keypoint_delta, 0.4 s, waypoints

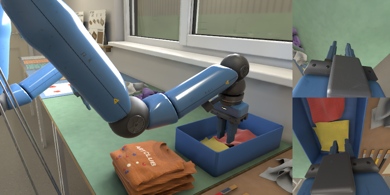R 249 345 651, 4 99 12, 62 6 -78, 24. L -242 362 983, 29 94 19, -80 34 -50, 30. Base. Camera 1209, 0 32 95, 100 0 0

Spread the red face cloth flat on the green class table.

R494494507505500502528494504 L500500500 B500500500
